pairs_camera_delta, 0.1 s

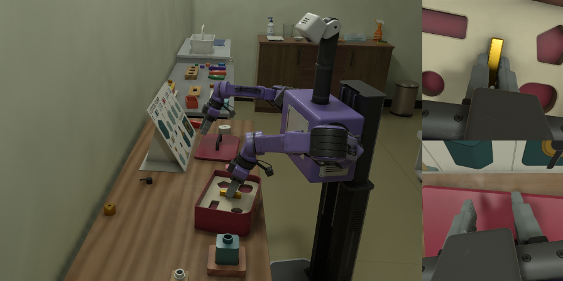R -36 -50 1972, -42 85 33, -10 -40 91, 48. L 68 180 1478, -36 82 45, 25 -38 89, 14. Base. Camera 1617, 3 -92 -40

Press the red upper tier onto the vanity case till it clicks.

R: position x=-3 y=+1 z=+0 rotation rx=+0.1 ry=+0.1 rz=-0.2 | L: position x=-2 y=+19 z=+8 rotation rx=+0.1 ry=+0.1 rz=-0.3 grip=-14 | base forward=+0 left=+0 turn_left=+0.0
